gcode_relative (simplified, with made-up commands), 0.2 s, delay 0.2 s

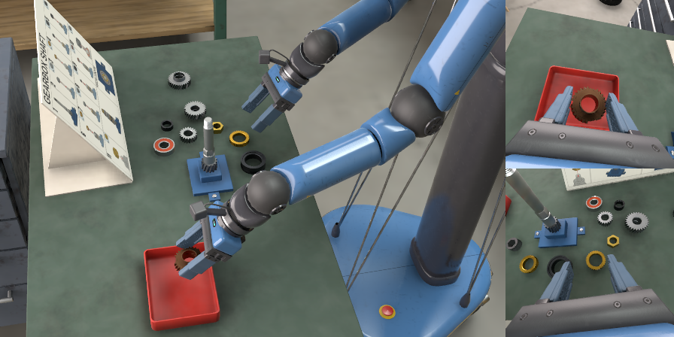R 463 -37 78, 67 8 -74, 12 -99 0, 61. L 673 342 89, 67 -4 -74, -6 -100 1, 58. Base. Camera 740 1128 1155, -16 -67 -72, -98 21 3

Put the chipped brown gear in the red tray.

T2 G91 G1 X-0.5 Y0.8 Z-0.5 A0.0 B0.0 C0.0 S48.0
